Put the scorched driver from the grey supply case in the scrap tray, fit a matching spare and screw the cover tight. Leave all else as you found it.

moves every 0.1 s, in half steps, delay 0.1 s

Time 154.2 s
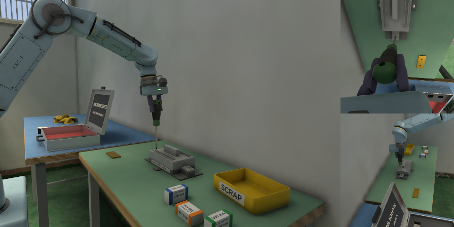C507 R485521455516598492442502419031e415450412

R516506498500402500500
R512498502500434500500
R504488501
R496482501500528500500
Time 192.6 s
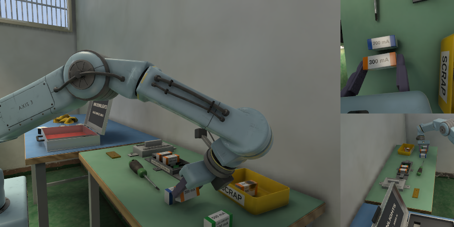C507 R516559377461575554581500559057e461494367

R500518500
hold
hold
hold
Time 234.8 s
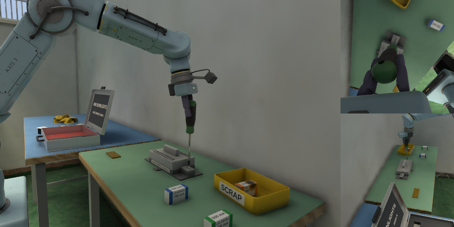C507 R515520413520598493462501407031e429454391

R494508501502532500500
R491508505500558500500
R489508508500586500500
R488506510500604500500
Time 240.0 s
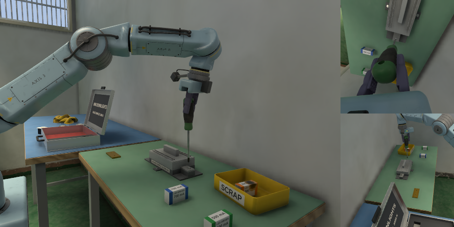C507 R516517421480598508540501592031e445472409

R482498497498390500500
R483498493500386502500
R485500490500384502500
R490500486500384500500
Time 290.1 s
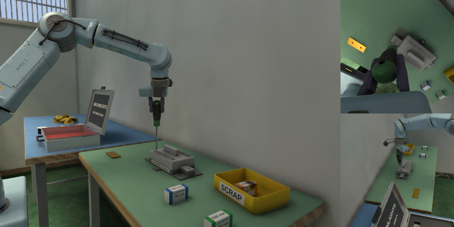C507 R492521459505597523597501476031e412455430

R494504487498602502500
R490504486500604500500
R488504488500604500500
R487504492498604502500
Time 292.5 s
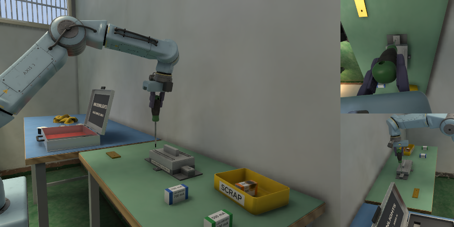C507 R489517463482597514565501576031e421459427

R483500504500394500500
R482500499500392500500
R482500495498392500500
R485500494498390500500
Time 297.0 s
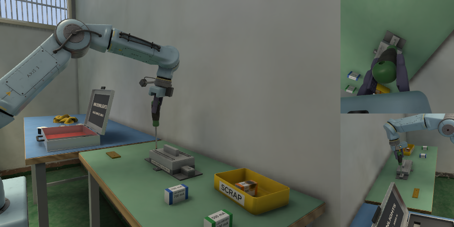C507 R488521463480598509538499593031e425461426

R516506490498610502500
R512506488498608500500
R508506487498608502500
R506506485498608502500
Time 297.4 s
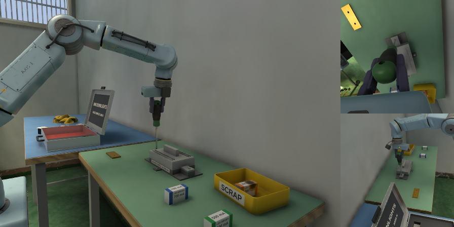C507 R491521461492597522594500535031e419458427

R502506484498606502500
R500506484498606502500e452496537
R496506485498604502500
R494504485498604502500
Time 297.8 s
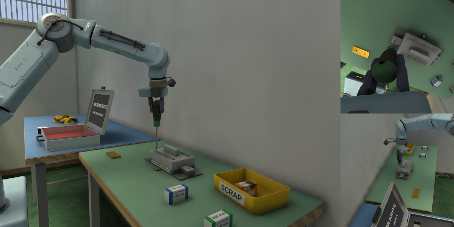C507 R492522458509597521590501457031e410455432

R490504486500602502500
R488504488500604502500
R485504492498606500500
R484504496498608502500
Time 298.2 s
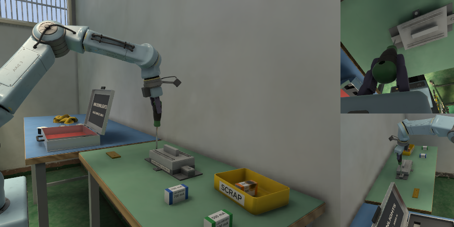C507 R490522455521597509534501406031e400458442

R484502498500604500500
R488492500498564500500e484544550
R496482501498518500500e494522523
R504480501500470500500e503492492
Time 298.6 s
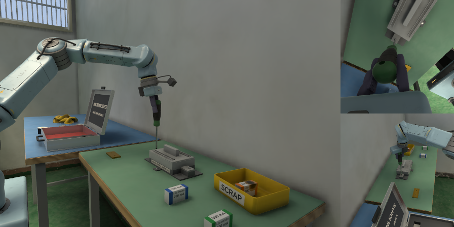C507 R487521454522598495477500403031e395468456

R512490502500436500500
R514494502500420500500
R514492504500406500500
R513492508500398500500
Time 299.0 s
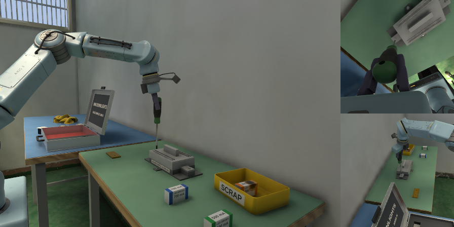C507 R490518455521598506526500403031e397463450

R512492512502398502500
R510494514500398502500
R506496513500398500500
R504500517500396500500
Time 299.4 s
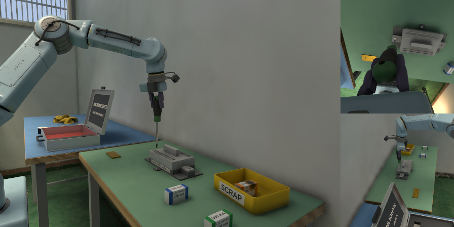C507 R492517458511598519586500450031e405456436

R502500516500396502500
R498500516500396502500
R496500516500394500500
R492502515500394500500
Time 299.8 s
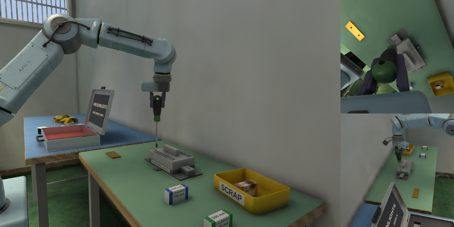C507 R492517461494597521596501526031e416457429

R490502513500392502500
R487500508500392502500
R487500506500394500500
R485500504500394500500
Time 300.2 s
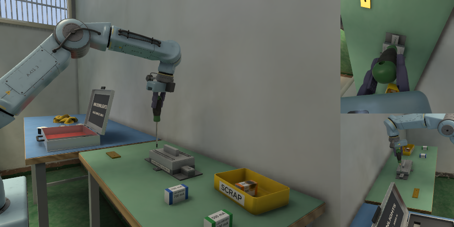C507 R489517463480597510547501588031e424461427

R486502500498394500500
R486500498500406500500
R488498496500428500500
R494498497500456500500
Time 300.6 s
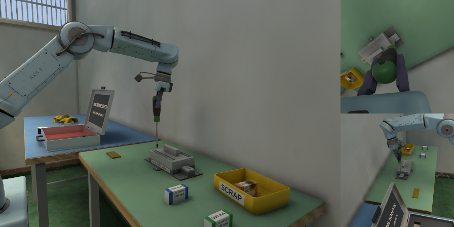C507 R486517463478597494474500597031e427463426

R498500500500482500500
R500500500500496500500
hold
hold
R494514499
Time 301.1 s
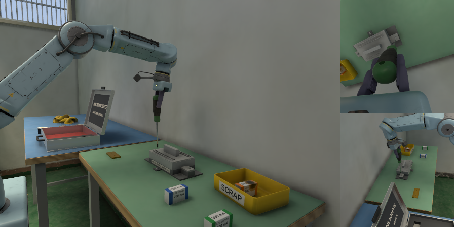C507 R486517463480597491461501592031e426462426

R490528499
R492526499500500498500
R498520500500504498500
R504512501500524500500
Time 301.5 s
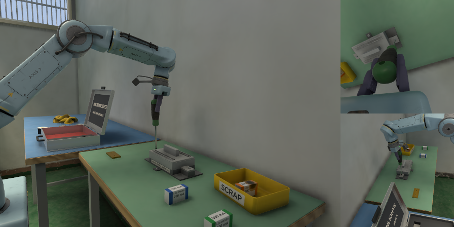C507 R484521463480598491461501592031e425461426

R510510503500546502500e502508510
R512510504500568502500
R514512504500584500500
R514510500500592500500
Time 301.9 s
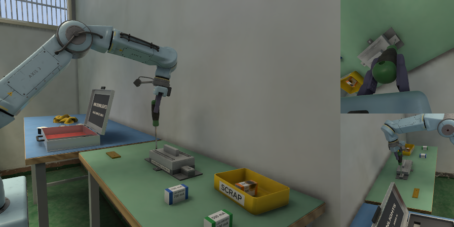C507 R486521464479598498493501600031e425462427

R514508498500592500500
R515508496500592500500
R515510494500594502500
R511508492500594500500
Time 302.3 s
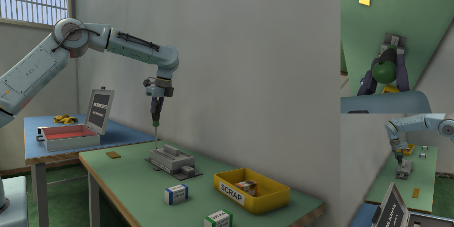C507 R489522463483598512557500582031e423460427

R509508491500588500500
R507508493500556502500
R505508497498522502500
hold
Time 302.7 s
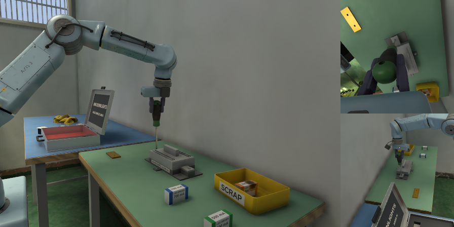C507 R491522462492597521592500538031e418458428

R500508500
R500508498500508500500
R503508496500528500500
R503508492498550502500
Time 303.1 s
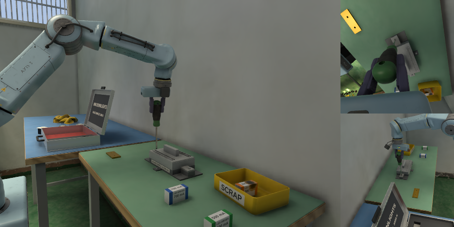C507 R491522461492598521593500536031e418458428

R503508492498560502500
R503508490500560500500
R501508494500540502500
R500508498498518502500
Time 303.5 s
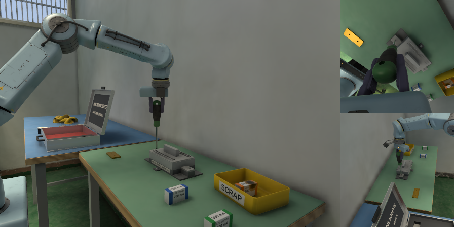C507 R492522460500597523600500499031e414456430

hold
hold
R501508494500548502500e478504523
R500508488500590500500
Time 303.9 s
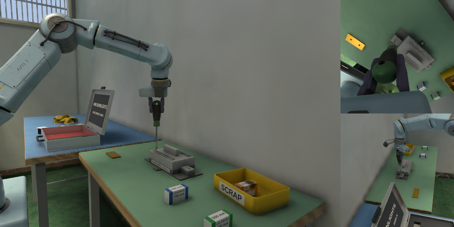C507 R492522460502597522600500493031e413456431

R497508491498572500500
hold
R502508498500512502500
hold
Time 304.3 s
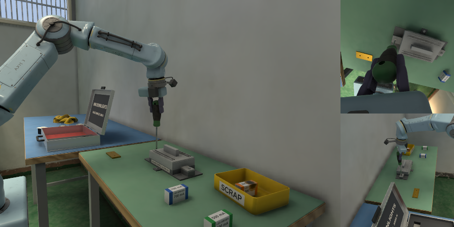C507 R491522458510597520588500453031e407456435

hold
R500506500498502500500
R500504502498496500500
R502490502
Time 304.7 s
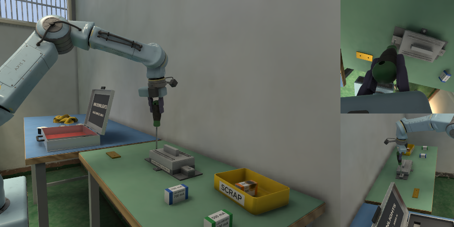C507 R491522458510597520588500453031e407456435

R502468500498496502500
R501442492500496502500
R501426482498492500500
R505442450494478501500
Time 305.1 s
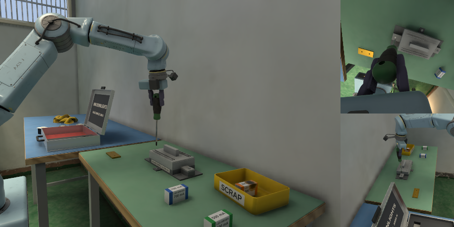C507 R492513457509598519590500456031e407455433

R511472415489462504500
R514498391479450505500
R507510388467444505500
R496528394453440501500
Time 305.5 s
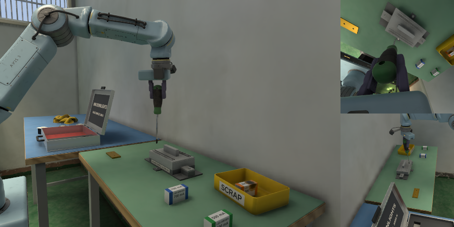C507 R494508438503600509599499486031e411452424

R489546399444440498500
R475562422440446493500
R468574443443454488500
R468576471455466487500
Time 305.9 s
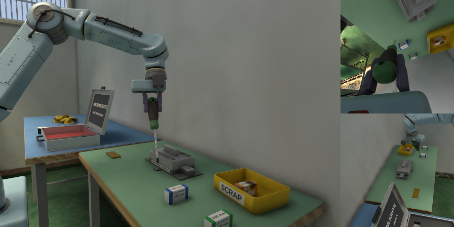C507 R490519418510595471596499528031e408450424

R473574492465476489500
R477570507475484490500
R478568515481488491500
R483562518487492494500
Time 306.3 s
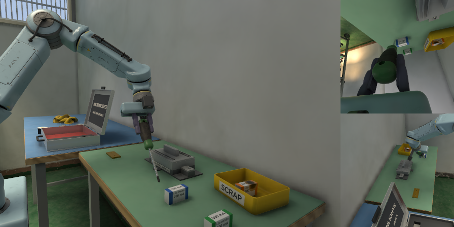C507 R484535416524584452590500544031e401452433

R487554522494496497504
R488552525
R486554524
R489562523
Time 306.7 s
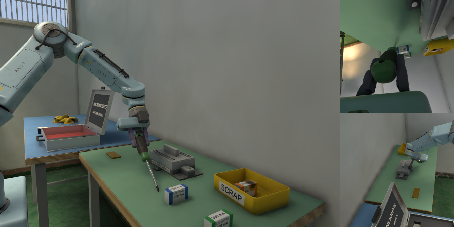C507 R481547421527581448588500547032e400458443

R489558521
R491556519
R494552513
R495544509
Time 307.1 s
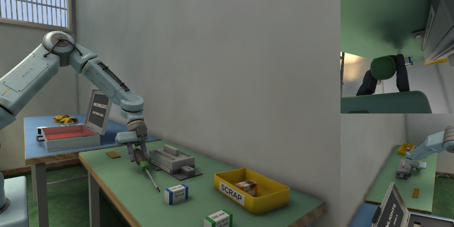C507 R479559425527581449588500547032e402465450

R497536506502500500515
R497522504
hold
R500502500
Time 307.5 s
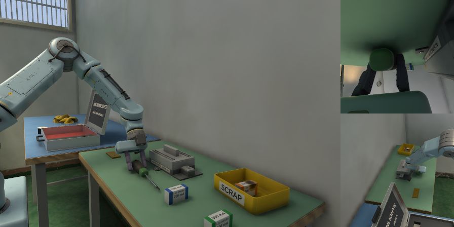C507 R478565427527582449588500547044e404469454

hold
hold
R500498500
hold
hold
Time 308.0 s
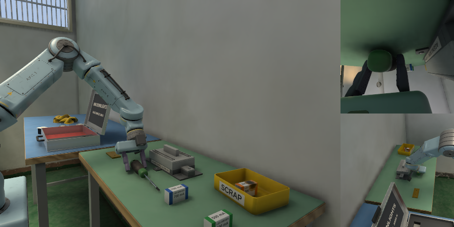C507 R478565427527582449588500547047e404469453

R500466500505500505504
R500432502513500508511
R496422499521500511500
R494430501526500514509
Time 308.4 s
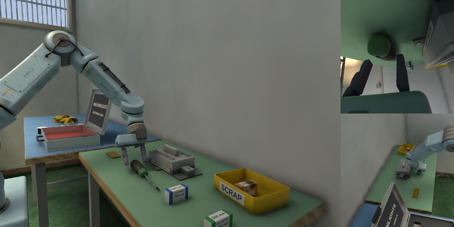C507 R478558427525585453588500547055e403463447

R492434501528500514500
R490434501528500514508
R490432501528500516500
R490436499528500516500
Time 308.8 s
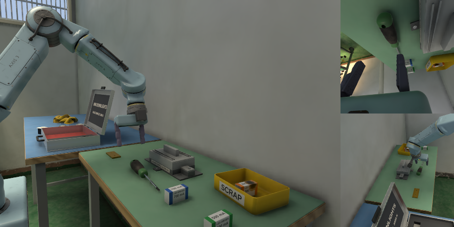C507 R477543427515595472588500547071e402450428

R494462501517500509500
R498488502
hold
hold
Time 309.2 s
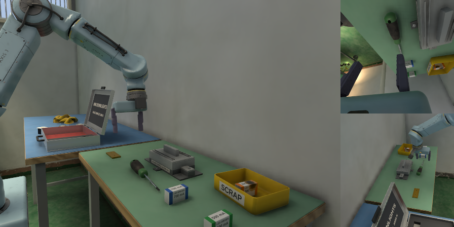C507 R475534427508598485588500547072e400446419

hold
hold
hold
hold
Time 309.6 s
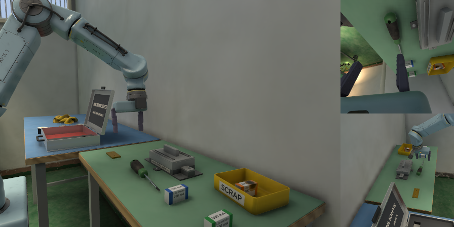C507 R475534427508598484588500547072e400446419

hold
hold
hold
hold
